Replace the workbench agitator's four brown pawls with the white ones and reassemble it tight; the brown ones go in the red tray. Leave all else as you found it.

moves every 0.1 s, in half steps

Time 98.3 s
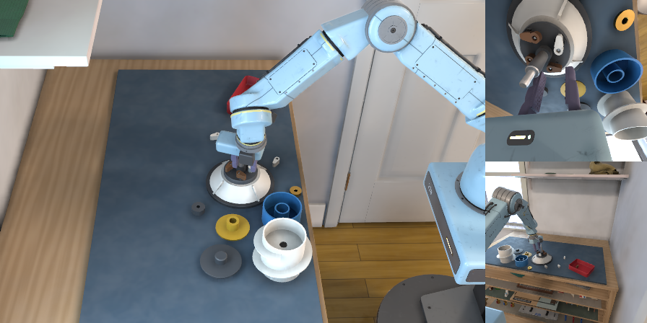C544 R515768521506598517594500466032e579673530

R485504490500560500500
R488504495500540500500
R493504496500520500500
R498502501500508500500
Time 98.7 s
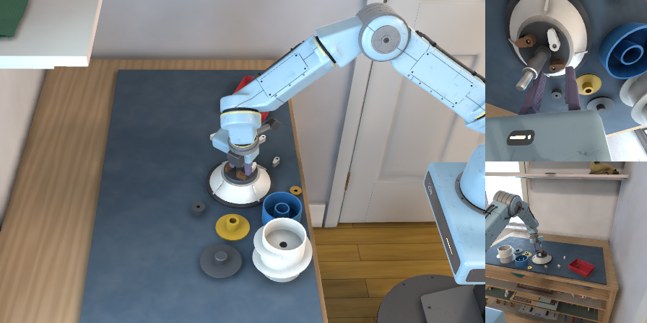C544 R513769520510598514582500443032e576676527

hold
R500500500
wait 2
R500510500
R498518501
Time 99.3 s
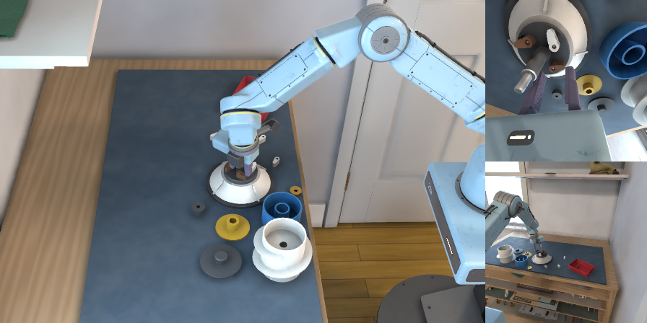C544 R513770520510598514582500442032e575677527

R498522501
R498522501
R499518502
R497512503
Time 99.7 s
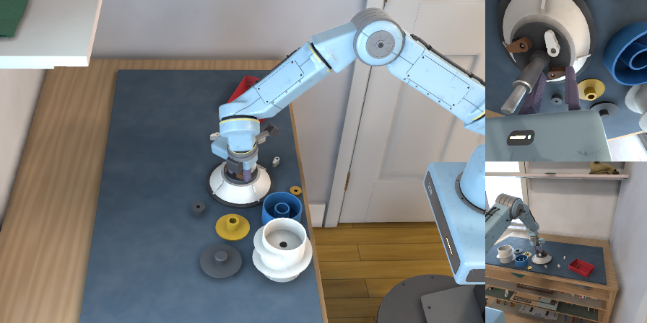C544 R512774520510598514582500442032e574679527

hold
hold
R500500500500500500467
hold
hold
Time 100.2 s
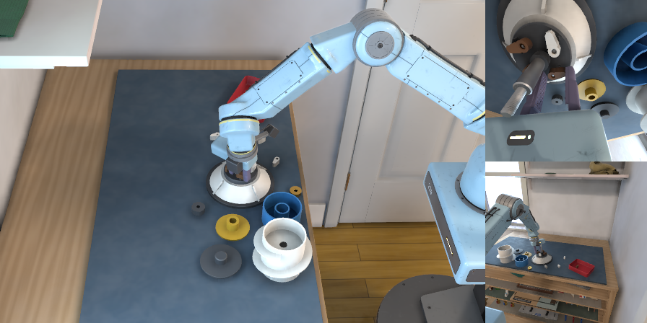C544 R512775520510598514582500442026e573680527

hold
hold
hold
hold
hold
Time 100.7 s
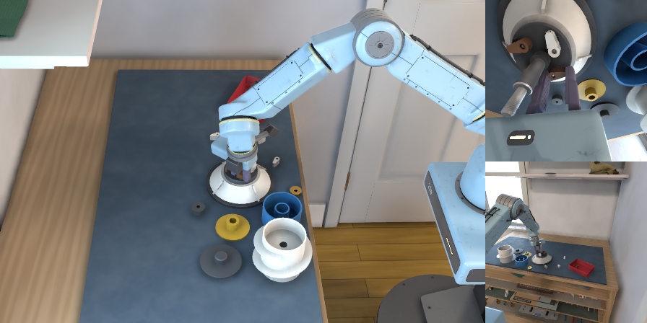C544 R512775520510598514582500442024e573680527

R500494500
R500482500
R500454500
R498430501
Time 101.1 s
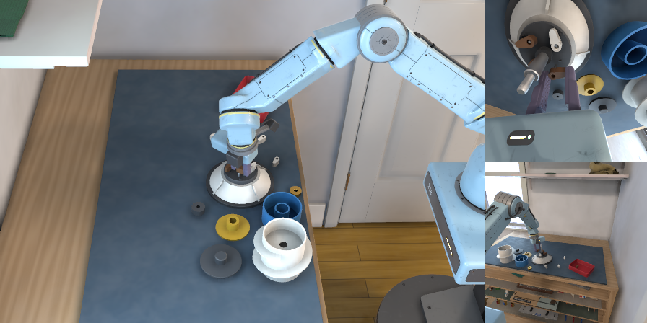C544 R512768520510599514582500442024e575677527

R500414500
R501410502500502500500
R502430516500506500500
R505458534500514500500
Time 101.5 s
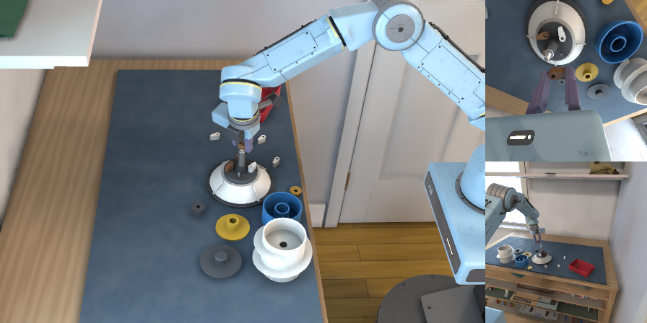C544 R513751522510599514580501440024e581669527

R509486564500524500500
R511496588500532500500e508498545
R513500602500538500500e508502552
R512500607500540500500e507506550
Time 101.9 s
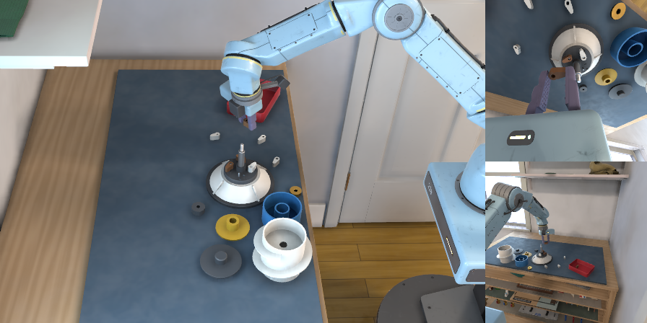C544 R515750542513599511562501422024e583668535

R512500607502540499500e507508548
R513500608502540499500
R515504610500538500500
R515512608500538500500
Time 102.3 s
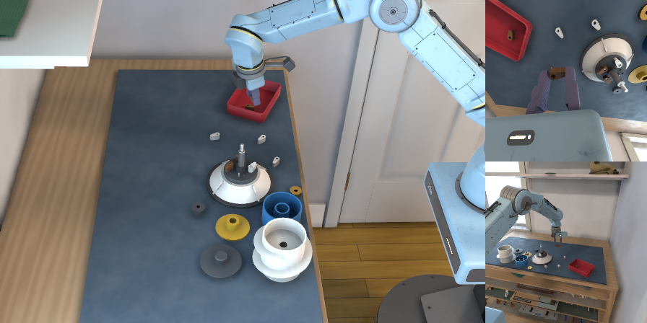C544 R518751565516599507537501407024e585671546

R513532600500536500500
R511552594500534500500
R511566588500530500500
R510574582500528500500
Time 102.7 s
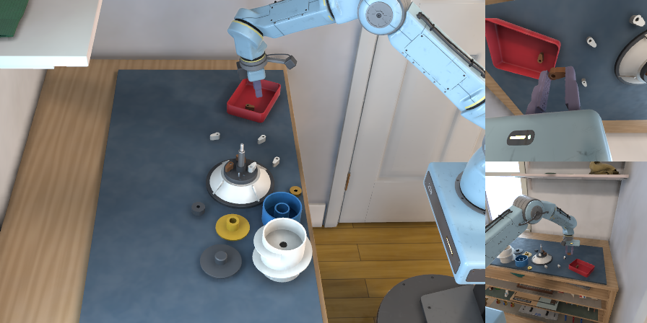C544 R521762585517598503513500401024e583679556

R511578578500528500500
R512576575500526500500
R509574566500522500500
R508568552500518500500
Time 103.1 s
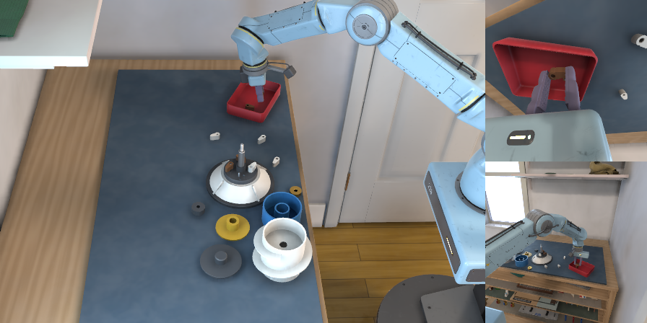C544 R523779600518598499495500400024e580693566

R504552532502512501500
R503536520502506501500
R500520508500502500500
R499514502
